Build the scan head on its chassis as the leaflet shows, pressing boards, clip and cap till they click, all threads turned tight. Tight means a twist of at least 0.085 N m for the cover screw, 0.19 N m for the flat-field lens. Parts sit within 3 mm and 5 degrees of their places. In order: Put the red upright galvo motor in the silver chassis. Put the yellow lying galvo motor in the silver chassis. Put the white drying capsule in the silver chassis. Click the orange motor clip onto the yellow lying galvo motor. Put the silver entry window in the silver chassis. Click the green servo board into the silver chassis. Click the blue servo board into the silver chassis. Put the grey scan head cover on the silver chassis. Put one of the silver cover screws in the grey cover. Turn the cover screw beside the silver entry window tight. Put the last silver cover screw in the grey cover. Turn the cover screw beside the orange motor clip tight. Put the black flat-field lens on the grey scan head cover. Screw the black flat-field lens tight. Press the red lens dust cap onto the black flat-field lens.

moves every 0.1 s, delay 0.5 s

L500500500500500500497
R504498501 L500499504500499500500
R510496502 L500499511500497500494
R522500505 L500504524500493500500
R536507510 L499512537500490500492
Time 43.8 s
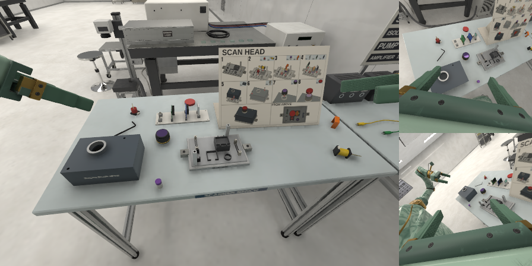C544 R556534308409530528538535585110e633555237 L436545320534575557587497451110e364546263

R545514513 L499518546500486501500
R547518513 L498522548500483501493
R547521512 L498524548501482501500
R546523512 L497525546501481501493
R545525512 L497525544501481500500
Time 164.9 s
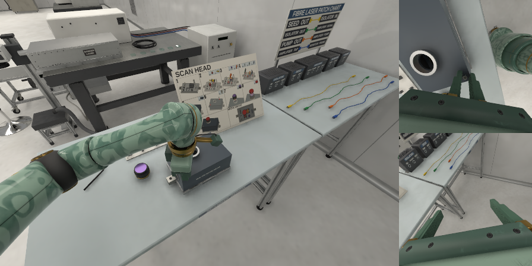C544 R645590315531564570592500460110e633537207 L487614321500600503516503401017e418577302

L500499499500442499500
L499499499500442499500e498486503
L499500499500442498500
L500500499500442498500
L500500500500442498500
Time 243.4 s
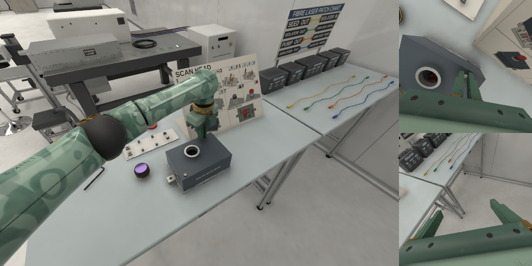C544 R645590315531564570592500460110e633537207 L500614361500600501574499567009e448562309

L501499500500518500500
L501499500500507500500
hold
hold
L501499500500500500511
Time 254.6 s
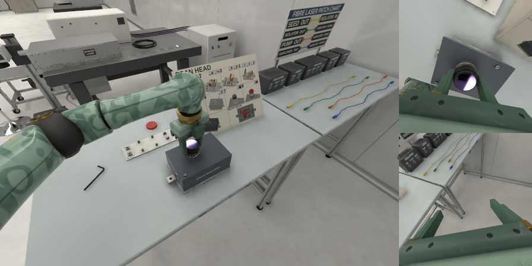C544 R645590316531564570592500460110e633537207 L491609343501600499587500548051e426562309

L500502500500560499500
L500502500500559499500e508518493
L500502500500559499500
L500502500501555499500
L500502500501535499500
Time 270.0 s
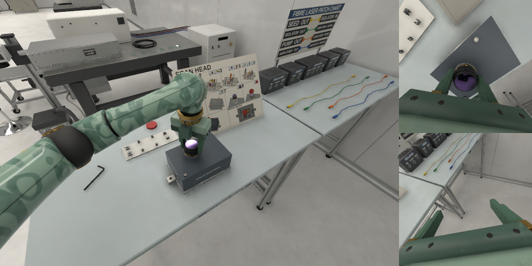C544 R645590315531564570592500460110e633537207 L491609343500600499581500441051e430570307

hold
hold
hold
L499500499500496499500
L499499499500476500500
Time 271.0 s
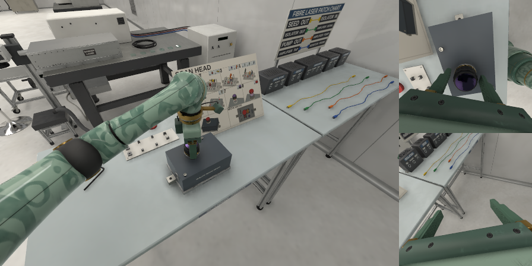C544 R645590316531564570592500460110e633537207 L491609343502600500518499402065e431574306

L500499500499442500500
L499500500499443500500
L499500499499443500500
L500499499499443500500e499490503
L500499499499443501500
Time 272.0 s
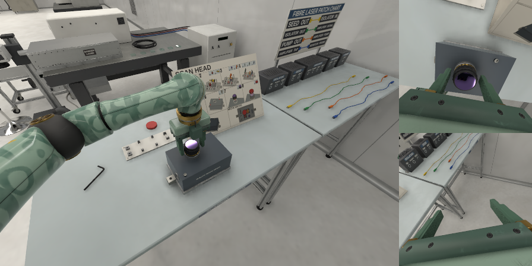C544 R645590315531564570592500460110e633537207 L491609343502600500575499566065e426560310

L500499499499443500500
L500499500499442500500
L500499500499442500500
L500500499499443500500
L500500499499443500500
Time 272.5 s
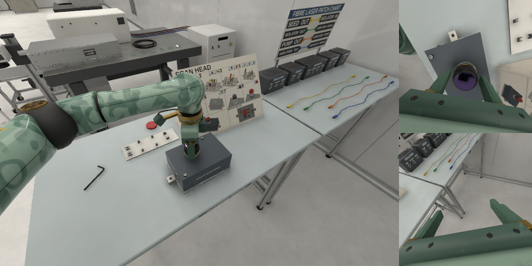C544 R645590315531564570592500460110e633537207 L491609343502600500477501597065e425553311

L499499500499443500500
L499499500499442500500
L500499499499442500500
L500499499499443500500
L500499499499447500500
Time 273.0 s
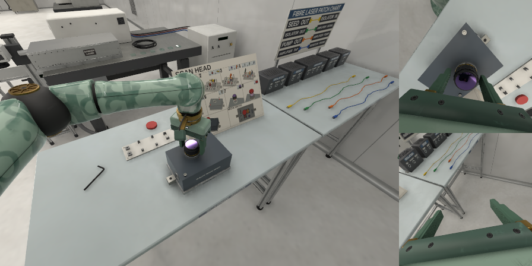C544 R645590315531564570592500460110e633537207 L491609343502600500403502526065e425545312

L499500500499467500500
L499500500499488500460
L500499500500498500460
L500499499500500500460
L500499499500501500490
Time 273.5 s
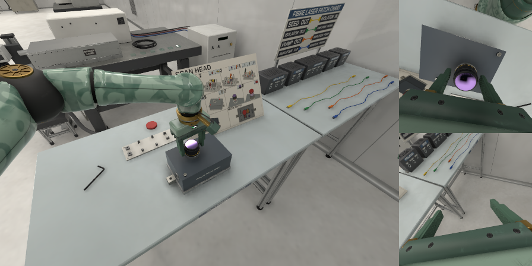C544 R645590315531564570592500460110e633537207 L491609343502600500431501428065e427537312

L500499499500501500490
L500499500500500500490
hold
hold
hold
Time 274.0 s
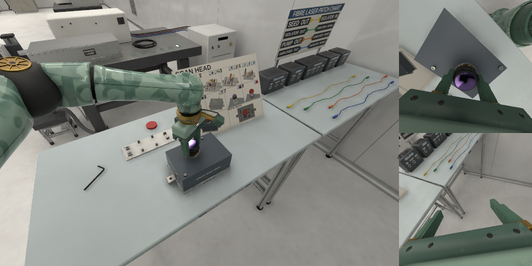C544 R645590315531564570592500460110e633537207 L491609343502600499447500415051e427536312

hold
L500499500501524500500
L500499500501548500500
L501499500501557499500
L501499500502557499500
L501499500502556498500
L501499500501556498500
L501499500501557498500
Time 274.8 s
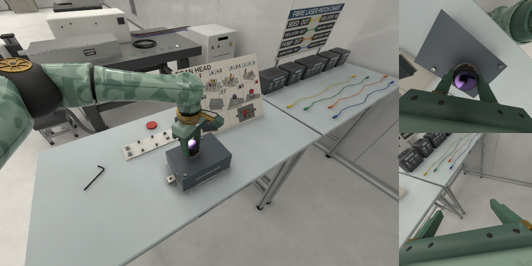C544 R645590315531564570592500460110e633537207 L491609343501600499428500431051e426539312

L501499500501557498500
L501499500501557498500
L501499500501557498500
L501499500500557498500e497518497
L501499500500557498500
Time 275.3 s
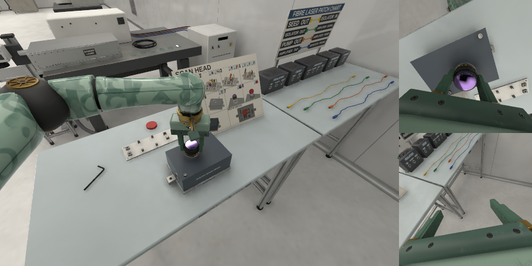C544 R645590315531564570592500460110e633537207 L491609343500600499404500529051e426547312

L501498500500557498500
L501498500500557498500
L501498500501557499500
L501498500501557499500
L501498500501557499500
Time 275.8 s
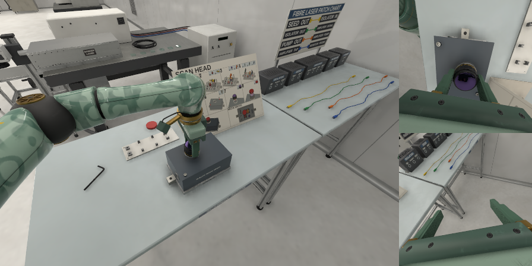C544 R645590315531564570592500460110e633537207 L491609343500600500479500598051e425555311

L501498500501557499500
L501498500501557498500
L501498500501557498500e503516496
L501498500502557498500
L501498500501557498500
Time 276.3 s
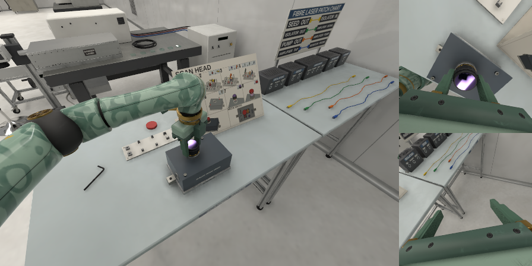C544 R645590315531564570592500460110e633537207 L491609343501600499576500565051e426561310

L501498500501557498500
L501498501501557498500
L501498501501557498500e506516494
L501498501500554498500
L500498500500535499500
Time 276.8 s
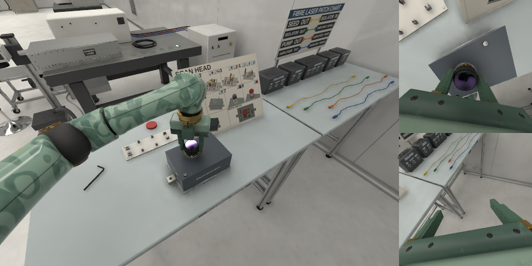C544 R645590315531564570592500460110e633537207 L491609343500600499594500465051e429568308

L499499500500514500500
L499499500500504500500
hold
hold
L499499500500502500510
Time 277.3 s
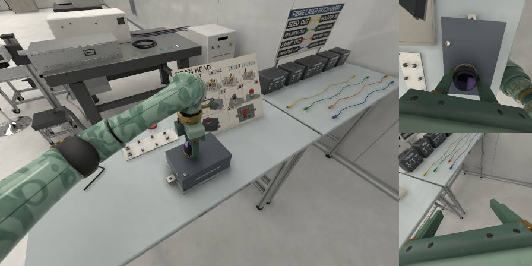C544 R645590316531564570592500460110e633537207 L491609343502600500523499403051e431575306

hold
hold
hold
hold
hold
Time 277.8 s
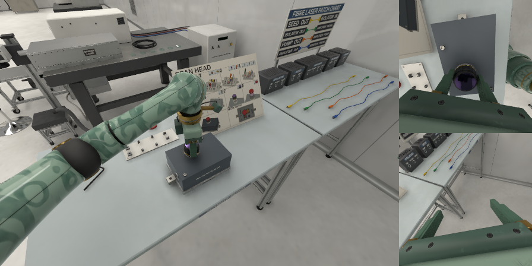C544 R645590315531564570592500460110e633537207 L491609343502600500518499402051e431575306

L500491500
L499482500500499500503
L496476503500497499500
L491475508500494497510
L480480518502488493500
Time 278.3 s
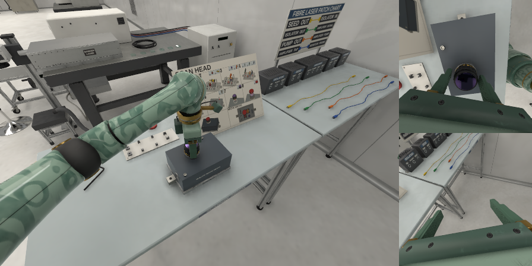C544 R645590315531564570592500460110e633537207 L491609343502600500516500401061e431575306

L469486528503482490508
L462492535505477488500e475512491
L460496538507474487507
L461501538509473487500
L462504538510472488507
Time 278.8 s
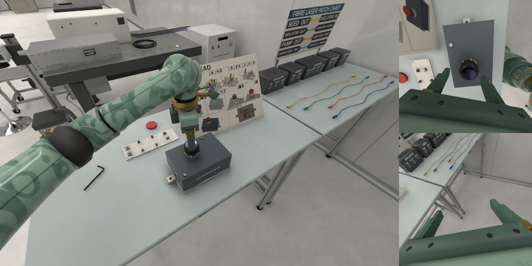C544 R645590315531564570592500460110e633537207 L487598347507600502526500404071e426568308

L462507538512472489500
L463510538513472490500
L463515537515472491500
L465520537516472493500
L468527535516473495500
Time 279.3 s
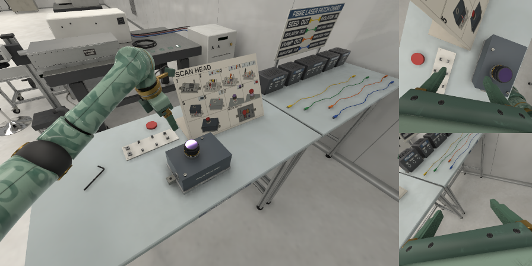C544 R645590315531564570592500460110e633537207 L466596367525594521567499426093e414575302

L472534532515474496503
L480536525514478497500
L487534518512482499500
L493529511509487500500
L497522506506491500500
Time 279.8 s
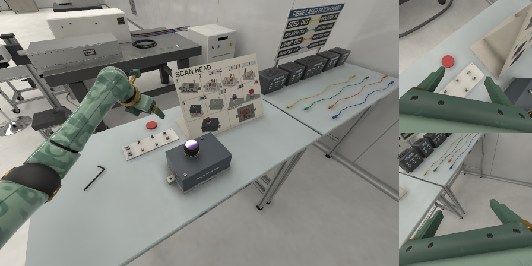C544 R645590315531564570592500460110e633537207 L447606387518581556595500469093e409585294

L500514503504495500500
L501508501502498500500
L501503500501499500500
hold
hold
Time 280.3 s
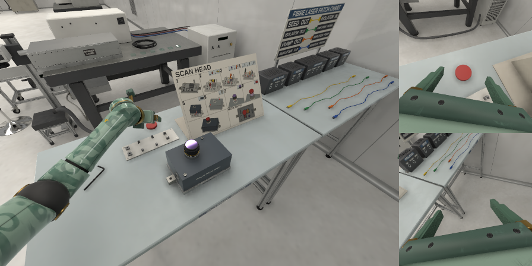C544 R645590315531564570592500460110e633537207 L439623397500570572600500500096e413593290

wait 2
L500504503500500500493
L500508507500500500484
L500512510
L500515511
L500513510
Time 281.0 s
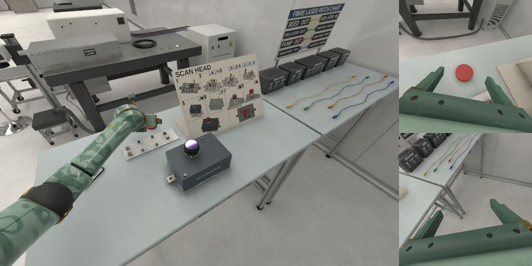C544 R645590315531564570592500460110e633537207 L440625397499568573600500502096e414594289

L499509508
L500506505
L500503503
hold
hold
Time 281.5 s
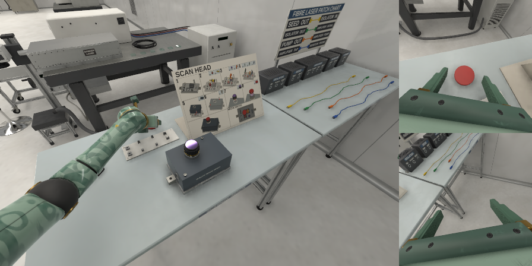C544 R645590315531564570592500460110e633537207 L440631402499568573600500502080e418591293

hold
hold
hold
L500500500500500500460
L500500500500500500460
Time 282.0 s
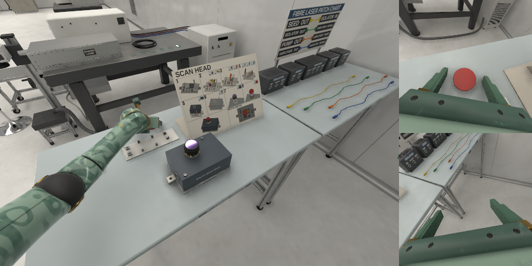C544 R645590315531564570592500460110e633537207 L440633404499568573600500502080e420590294

L500500500500500500460
L500499499500500500460
L500499499500500500490
L500500500500500500490
L500495500500500500490
L500487499
L501474498500501500500e495500499
L504460495500503500500e492498499
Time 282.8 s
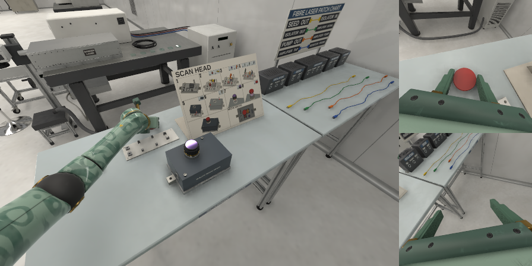C544 R645590315531564570592500460110e633537207 L440633404499568573600500502051e420591294

L509451490500504500500e490497499
L514449484500505500500e491497499
L520454478500506500500
L526460472500506500500
L530468466499506500500
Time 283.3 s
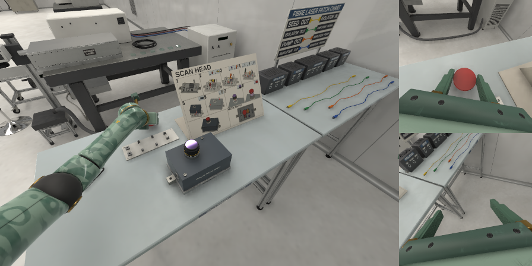C544 R645590315531564570592500460110e633537207 L441623403500568573600500500051e417590294

L533474462499506500500
L535480460499507500500
L537485458499507500500e510512493
L538490457499506500500e514514492
L538494457500506500500e515514492
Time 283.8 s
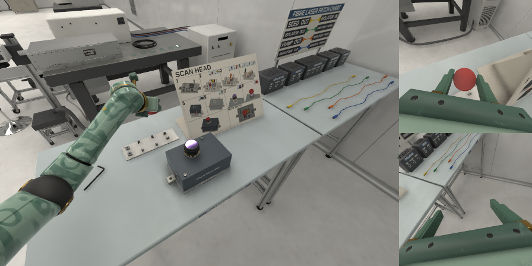C544 R645590316531564570592500460110e633537207 L452600390508568573599500489051e414591292

L538498457499506500500e516514492
L538500457499506499500e518514491
L536503459499506499500e519513490
L532506464499505500500e518513489
L525508471500503500500
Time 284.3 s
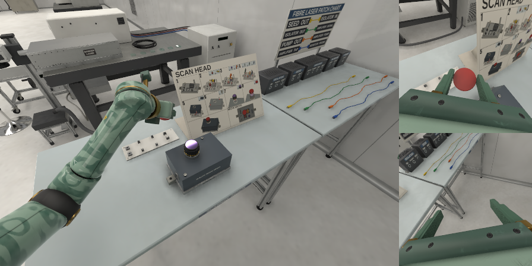C544 R645590316531564570592500460110e633537207 L471592368516568572597501478051e419597288

L518510479500502500500
L512509487
L506506494
L502504497
L500502499500501500500
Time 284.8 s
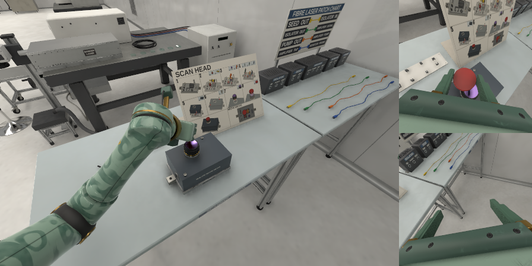C544 R645590315531564570592500460110e633537207 L488594348522568570595500469051e427604282

hold
hold
hold
hold
L500501501497500501500
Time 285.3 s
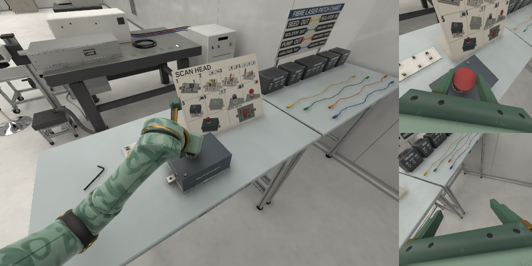C544 R645590315531564570592500460110e633537207 L492598344523568569595500468051e428606280

L500502502495500502500
L500503503492500502500
L499503503491500503500
L499504502492500503500
L499505501495499502500
L499506500
L499505499499500500500
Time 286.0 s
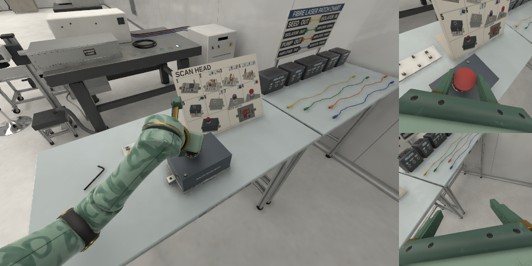C544 R645590315531564570592500460110e633537207 L492598345522572566595500467051e431605282

L499504498
L499502497
L498501497501500500500
L498501497503500499500
L499501497505500498500
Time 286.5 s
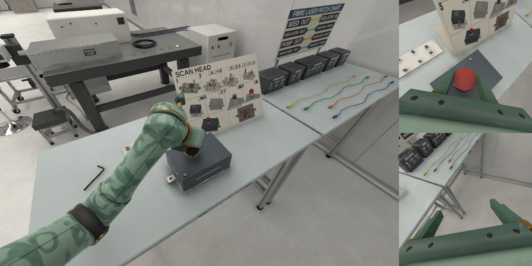C544 R645590315531564570592500460110e633537207 L491601346519579558595500468051e434604283

L499501497507500498500
L499500497508500498500
L499500497506501498500
L499500497504501499500
L499500497502500499500
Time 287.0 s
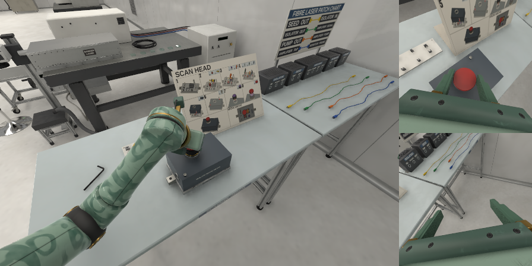C544 R645590315531564570592500460110e633537207 L491602345521577560595500468051e430605281

hold
hold
L499502498
L499504498
L500506499
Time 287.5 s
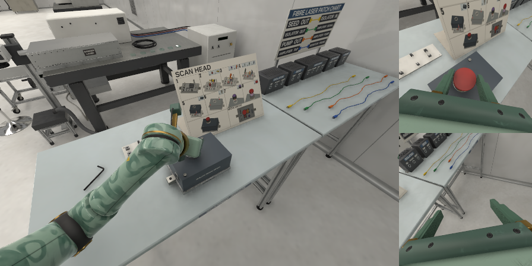C544 R645590315531564570592500460110e633537207 L491602344523569569595500468051e425606279

L500508499
L500509499
L500510499
hold
L500509499
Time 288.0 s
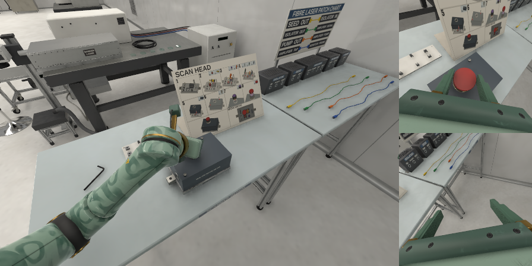C544 R645590316531564570592500460110e633537207 L491603345524568570595500468051e424606279

hold
hold
L500505499e504502498
L500502500
L500500499
L500498499
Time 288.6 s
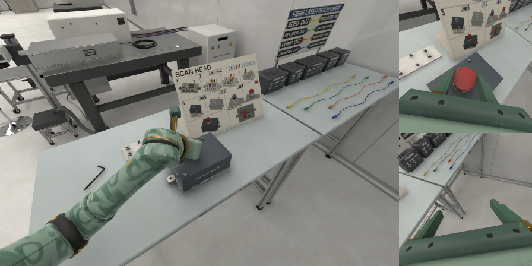C544 R645590316531564570592500460110e633537207 L491603345524567570595500468051e424606279

L500497500
hold
hold
hold
L500497499501500500510
hold
